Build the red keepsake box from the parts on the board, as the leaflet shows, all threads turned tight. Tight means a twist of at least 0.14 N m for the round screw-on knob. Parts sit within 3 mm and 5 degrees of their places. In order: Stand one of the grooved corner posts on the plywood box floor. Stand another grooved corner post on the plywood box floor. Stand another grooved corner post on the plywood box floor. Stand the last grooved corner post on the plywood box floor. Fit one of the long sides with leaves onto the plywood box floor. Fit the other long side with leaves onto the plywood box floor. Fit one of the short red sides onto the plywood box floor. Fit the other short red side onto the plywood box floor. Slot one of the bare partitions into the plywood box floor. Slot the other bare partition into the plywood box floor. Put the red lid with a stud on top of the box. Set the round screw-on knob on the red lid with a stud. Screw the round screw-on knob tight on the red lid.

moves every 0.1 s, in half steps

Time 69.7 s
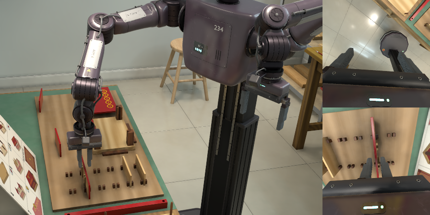C529 R450755598500600500404500471020e457654665 L581673550500600500426500567110e644592594

R502506504
R502516506
R502532504
R499542503
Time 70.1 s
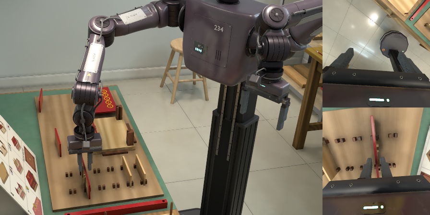C529 R450760598500600500404500471020e458656665 L582673550500600500426500567110e644592594

R500544504
R502540504
R502528504
R501516502
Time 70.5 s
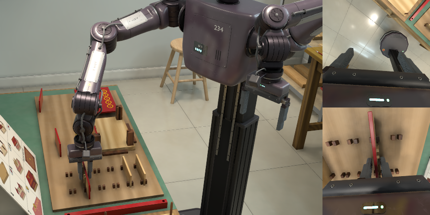C529 R450768598500600500404500471020e460661663 L581673550500600500426500567110e644592594

hold
hold
R499498503500500500480
hold
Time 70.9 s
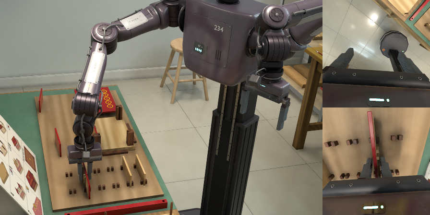C529 R450769598500600500404500471020e460662662 L582673550500600500426500567110e644592594

hold
hold
hold
hold
hold
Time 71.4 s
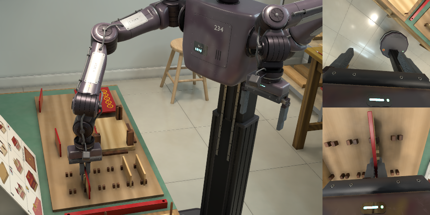C529 R450769598500600500404500471005e460662662 L582673550500600500426500567110e644592594

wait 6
R499496503
hold
hold
hold
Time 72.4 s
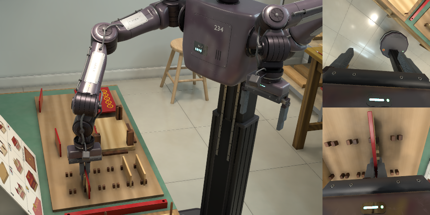C529 R450769598500600500404500471005e460662662 L582673550500600500426500567110e644592594

R502482504
R502462504
R504434514
R510412528
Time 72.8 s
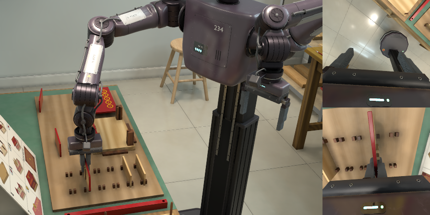C529 R451758600500600500404500471005e457657665 L581673550500600500426500567110e644592594

R520418563
R532438597
R538460616
R542474624e475484604
